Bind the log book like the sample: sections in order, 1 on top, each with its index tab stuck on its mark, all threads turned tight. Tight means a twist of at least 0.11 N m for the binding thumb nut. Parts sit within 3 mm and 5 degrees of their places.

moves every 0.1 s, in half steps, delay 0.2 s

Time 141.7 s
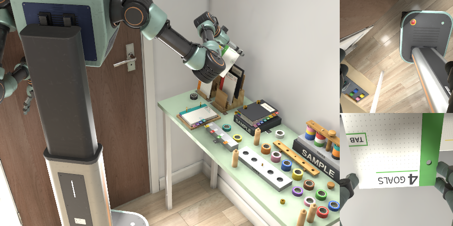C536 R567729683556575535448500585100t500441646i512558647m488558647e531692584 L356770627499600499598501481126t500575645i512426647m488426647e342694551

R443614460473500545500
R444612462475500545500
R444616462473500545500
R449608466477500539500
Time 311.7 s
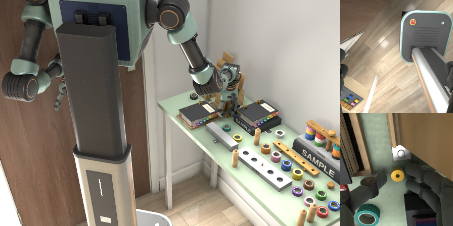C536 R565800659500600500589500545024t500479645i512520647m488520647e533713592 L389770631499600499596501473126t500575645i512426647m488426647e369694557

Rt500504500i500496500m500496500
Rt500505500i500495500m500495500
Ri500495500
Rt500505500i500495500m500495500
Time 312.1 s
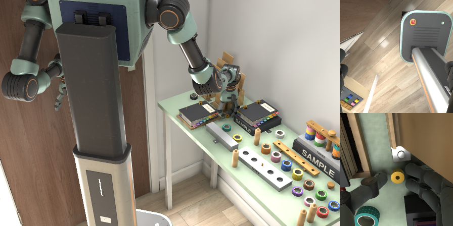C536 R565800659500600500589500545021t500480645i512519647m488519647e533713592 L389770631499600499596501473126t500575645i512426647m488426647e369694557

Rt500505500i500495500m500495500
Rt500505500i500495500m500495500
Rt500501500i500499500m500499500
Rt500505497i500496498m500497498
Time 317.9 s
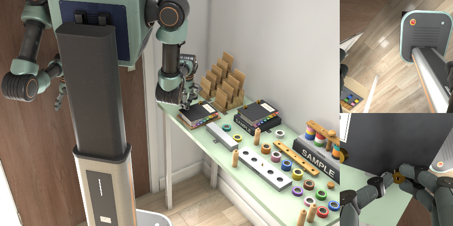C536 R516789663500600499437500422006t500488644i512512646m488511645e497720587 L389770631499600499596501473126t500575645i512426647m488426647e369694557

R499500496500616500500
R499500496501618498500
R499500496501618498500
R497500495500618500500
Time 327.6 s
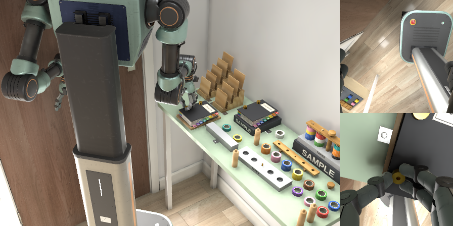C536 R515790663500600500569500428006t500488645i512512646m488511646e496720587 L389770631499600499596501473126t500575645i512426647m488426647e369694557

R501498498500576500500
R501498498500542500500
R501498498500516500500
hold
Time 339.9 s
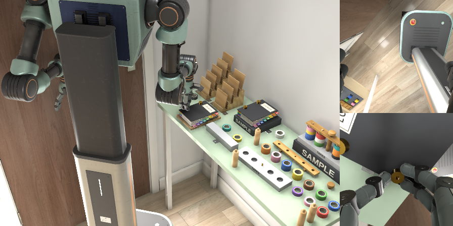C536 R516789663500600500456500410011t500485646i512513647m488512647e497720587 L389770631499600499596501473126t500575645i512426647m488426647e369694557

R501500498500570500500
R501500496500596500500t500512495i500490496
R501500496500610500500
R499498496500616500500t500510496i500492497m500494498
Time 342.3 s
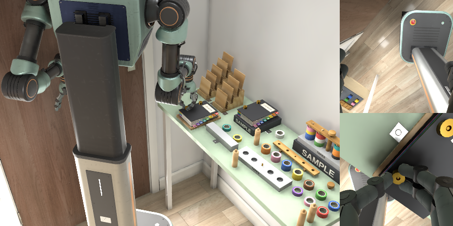C536 R515790663500600500593500464006t500488645i512511646m488510646e496720587 L389770631499600499596501473126t500575645i512426647m488426647e369694557

R500498500498616499500
R500498500498600499500
R500500500500576500500
R501500498500544500500
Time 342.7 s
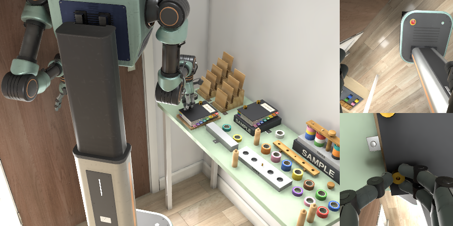C536 R516790663500600500534500406006t500488645i512511646m488510646e496720587 L389770631499600499596501473126t500575645i512426647m488426647e369694557

R501500498500516500500
hold
hold
R499498498500496500500t500505498i500496498m500496498
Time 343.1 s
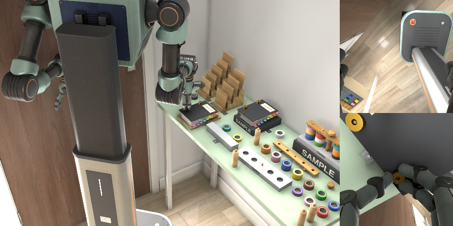C536 R516790663500600500499500400006t500488644i512511646m488510646e497720587 L389770631499600499596501473126t500575645i512426647m488426647e369694557

R499496498500492500500t500499500i500499500m500499500
R498496499500480500500t500499500i500502500m500502500
R498496499500462500500t500498500i500503500m500503500
R498496499500432500500t500497500i500503500m500504500
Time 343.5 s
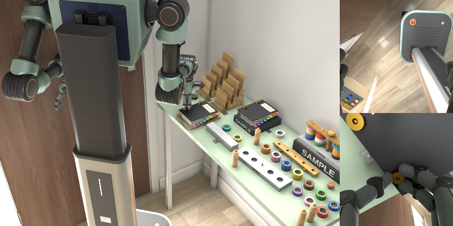C536 R516790663500600500501500400007t500487645i512511646m488510646e496720587 L389770631499600499596501473126t500575645i512426647m488426647e369694557

R498498499500402500500
R498498499500390500500i500501499
R499500498500386500500t500501500
R499500498498388499500
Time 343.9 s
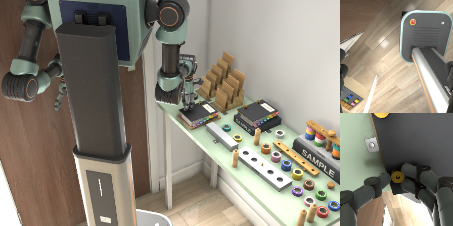C536 R515789663500600499546499411014t500483645i512515647m488514646e496720587 L389770631499600499596501473126t500575645i512426647m488426647e369694557

R499498498500386500500
R501498498500388500500
R501498496501386498500
R501500496501388498500i500501501m500501500
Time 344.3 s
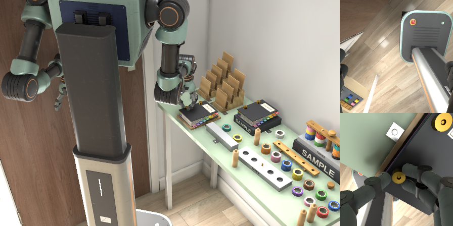C536 R515789663501600499596499474014t500484645i512516646m488515646e495720587 L389770631499600499596501473126t500575645i512426647m488426647e369694557

R499500496500388500500t500499500m500502500
R501500496500388500500
R502498499502388501500t500498500
R502498499502386501500i500501500
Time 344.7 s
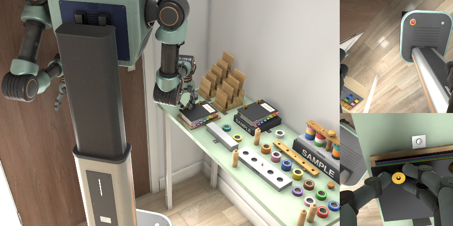C536 R515789662502600500584498553015t500484645i512516646m488515646e495720586 L389770631499600499596501473126t500575645i512426647m488426647e369694557

R502498499502386501500m500501500
R502500499502388501500
R502500499502386501500t500499500
R502500499502388501500
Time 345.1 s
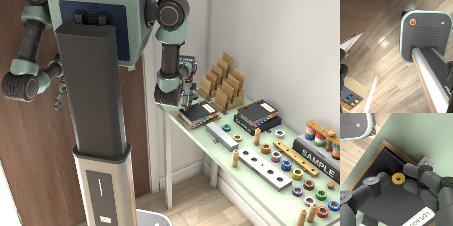C536 R516789662500600503519497598017t500482645i512517646m488517646e496720584 L389770631499600499596501473126t500575645i512426647m488426647e369694557

R502498501500386500500
R504498501500386500500
R501498502501386502500
R501500502501388502500
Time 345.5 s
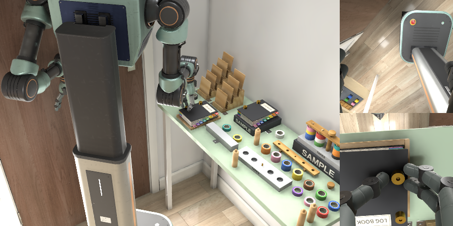C536 R516789662498600503441496580019t500482645i512517646m488517646e498720584 L389770631499600499596501473126t500575645i512426647m488426647e369694557

R501500502499390502500
R500500500499406502500
R499498502502426501500t500500501
R500498500500458500500
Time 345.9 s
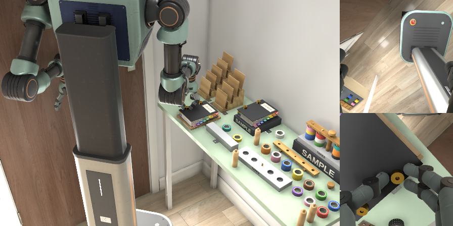C536 R516789662495600500401495512019t500482645i512517646m488517646e500720586 L389770631499600499596501473126t500575645i512426647m488426647e369694557

R500500500500484500500
hold
Rt500499500
Rt500504500i500496500m500497500
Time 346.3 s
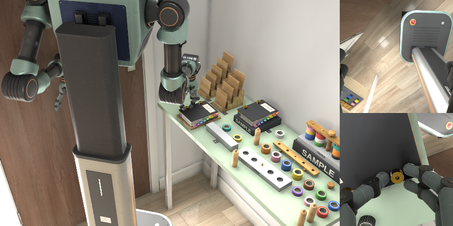C536 R516789663495600498403495477018t500482646i512517646m488517646e500720587 L389770631499600499596501473126t500575645i512426647m488426647e369694557

Rt500505500i500495500m500496500
R499502498
R499502498500504500500t500505500i500495500m500496500
R499504498499506502500t500500499i500496500m500496500
R499504498499512502500t500501499i500499499m500501500
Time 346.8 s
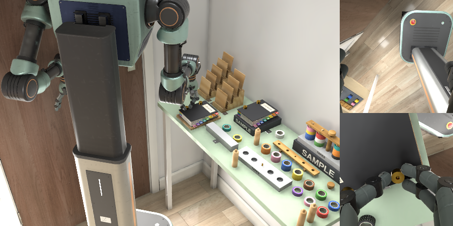C536 R517789663495600499403495477012t500485646i512514647m488514646e500720587 L389770631499600499596501473126t500575645i512426647m488426647e369694557

R499504498500522500500t500506498i500496498m500498499
R499502498498546499500t500511496i500493497m500495498
R499502496500570500500t500514495i500491497m500491497
R497502495500592500500t500512495i500491497
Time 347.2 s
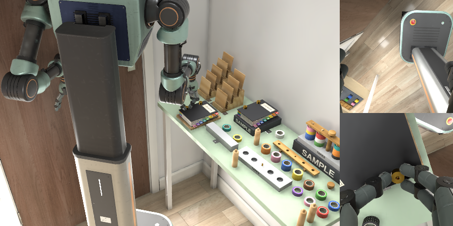C536 R516789663495600499401495486010t500486645i512513646m488513646e500720587 L389770631499600499596501473126t500575645i512426647m488426647e369694557

R497500495500604500500
R495500496499612502500i500491496
R495500496499610502500
R495500496500610500500
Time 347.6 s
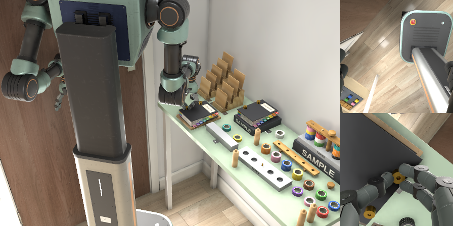C536 R517790662496600502411495545006t500488645i512512646m488511646e499720585 L389770631499600499596501473126t500575645i512426647m488426647e369694557

R494500498500612500500
R494500498500610500500
R494500500500610500500
R496500501500608500500
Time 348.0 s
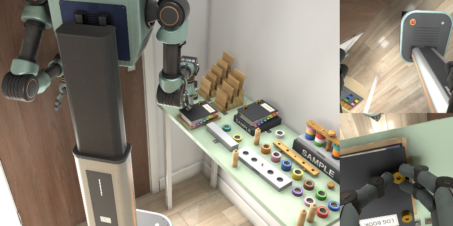C536 R516790662498600504470495595006t500488645i512511646m488511646e497720583 L389770631499600499596501473126t500575645i512426647m488426647e369694557

R496500501500608500500
R496500501501608498500
R497500503501608498500
R497500503500608500500
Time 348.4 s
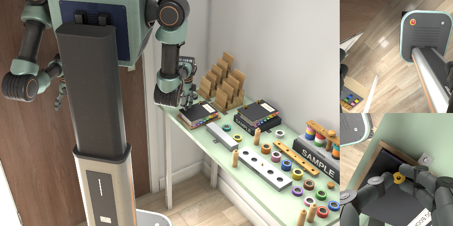C536 R516790662502600504548496588006t500488645i512512646m488511646e495720583 L389770631499600499596501473126t500575645i512426647m488426647e369694557

R499500504500608500500
R499500504500608500500
R499500502501610498500
R501500502501608498500
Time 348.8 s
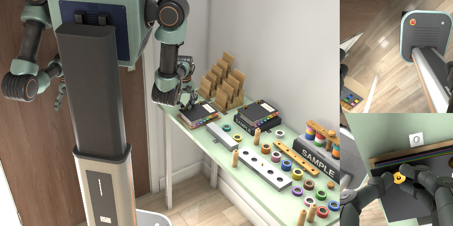C536 R515790662505600501596495527006t500488644i512512646m488511646e493720586 L389770631499600499596501473126t500575645i512426647m488426647e369694557

R501500502500608500500
R502500501500610500500
R502500501501606498500t500510496m500492496
R502500501501592498500
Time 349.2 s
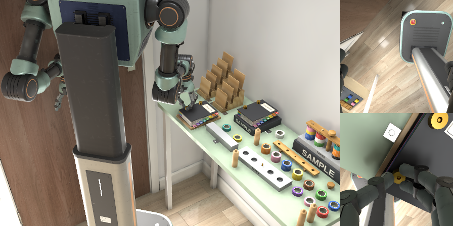C536 R515790663504600497587495450006t500488644i512512646m488511646e494720588 L389770631499600499596501473126t500575645i512426647m488426647e369694557

R502500499500578500500
R502498499500564500500
R501500498498558499500
R501500498498546499500
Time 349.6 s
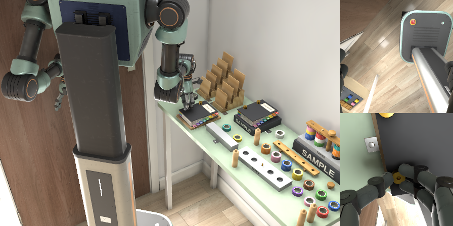C536 R515790663502600495536495407006t500488645i512511646m488511645e495720590 L389770631499600499596501473126t500575645i512426647m488426647e369694557

R501500498500536500500
R501500496500522500500t500513494i500492497m500493497
R499500496
hold
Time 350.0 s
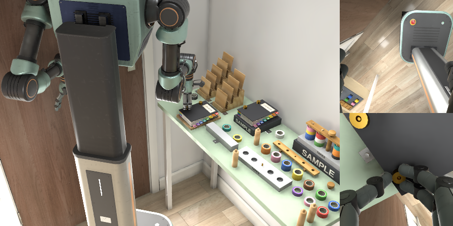C536 R516790663500600495503495400008t500486646i512511646m488512646e497720590 L389770632499600499596501473126t500575645i512426647m488426647e369694557

hold
R497498497498498499500t500513495i500493498m500494498
R497496497498494499500t500506497i500499499m500498499
R497496497500482500500t500499499i500505501m500504501
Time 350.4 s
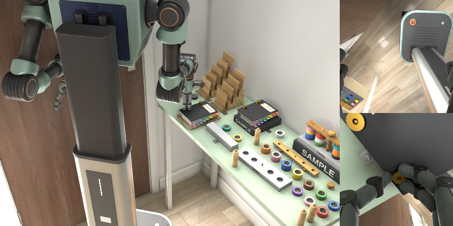C536 R516790663499600495500495400009t500485646i512511646m488512646e497720590 L389770632499600499596501473126t500575645i512426647m488426647e369694557

R497496497500464500500t500496500i500507501m500505501
R497496497501442498500i500507501m500506501
R496498499501424498500t500496500i500505500m500504500
R498498499500414500500t500498500i500502500m500502500
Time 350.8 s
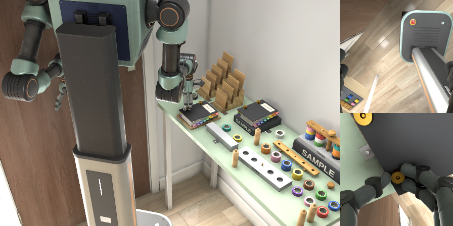C536 R516789663500600494519494402014t500484645i512515646m488515646e496720590 L389770631499600499596501473126t500575645i512426647m488426647e369694557

R500498500500414500500
R499500498500420500500
R499500498500434500500i500499500
R499500498500458500500
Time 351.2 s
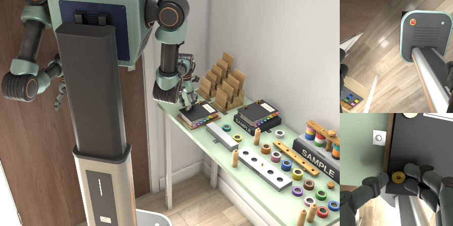C536 R515789663504600496572494431020t500481645i512518646m488518646e494720589 L389770631499600499596501473126t500575645i512426647m488426647e369694557

hold
hold
hold
Rt500505500i500496500m500495500
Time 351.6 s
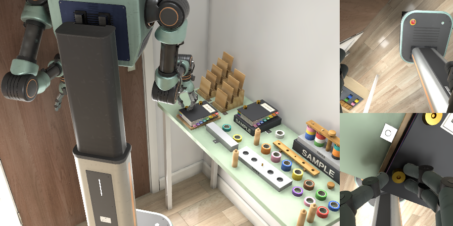C536 R515790663505600497587494451020t500481646i512517646m488518646e493720588 L389770631499600499596501473126t500575645i512426647m488426647e369694557

R501500498
R501500498500502500500t500505500i500496500
R500500500500504500500i500495500m500495500
R500500500500512500500t500502499i500499500m500499500
R501500498500520500500t500508497i500495498m500495498
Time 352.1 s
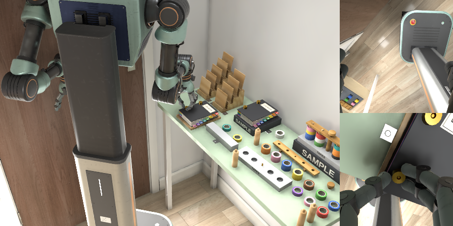C536 R515790663505600497586494450013t500484646i512514647m488514647e493720588 L389770631499600499596501473126t500575645i512426647m488426647e369694557

R500500500500534500500t500514494i500491496m500490496
R500500500500548500500t500519491i500487494m500486494
R500498500500554500500t500515493i500490496m500488495
R501498498500554500500t500512495i500491497m500490496
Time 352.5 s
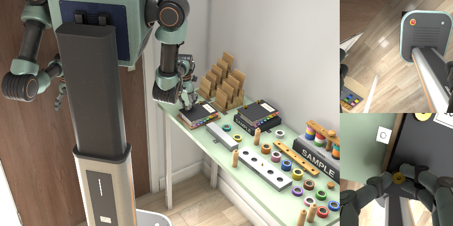C536 R515790663504600496575494434008t500487645i512512646m488512646e494720589 L389770631499600499596501473126t500575645i512426647m488426647e369694557

R501498498500558500500t500512495
R501498498500564500500t500514493i500491496m500489495
R499498498500562500500t500516492i500491496m500486494
R497498497500556500500t500517492i500491496m500485494
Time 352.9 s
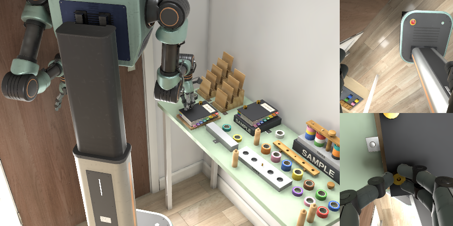C536 R516790663502600495542494409005t500489645i512509645m488513646e495720590 L389770632499600499596501473126t500575645i512426647m488426647e369694557

R497498495500548500500i500490495
R499498496500538500500m500486494
R501500496498522499500
hold
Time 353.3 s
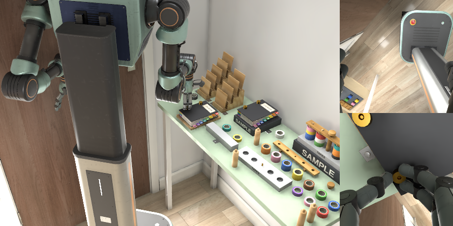C536 R516790663500600495506495400007t500487645i512511646m488511646e496720590 L389770632499600499596501473126t500575645i512426647m488426647e369694557

R499500496
hold
Rt500514494i500490496m500493497
R499498496498500499500t500505498i500496499m500498499
R499498496498496499500t500499500i500501500m500501500
R499498498498482499500t500498500i500502500m500503500
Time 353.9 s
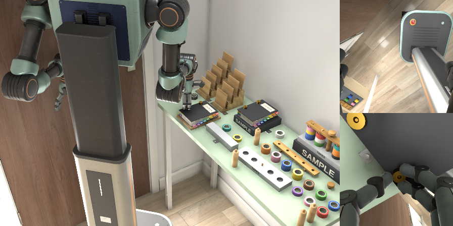C536 R516790663499600495501495400007t500487645i512513646m488509645e497720590 L389770632499600499596501473126t500575645i512426647m488426647e369694557

R499498498500464500500t500497500i500504500m500504500
R500496500500442500500t500497500m500504500
R498498499500424500500i500503500m500503500
R498498499500416500500t500498500i500501500m500503501
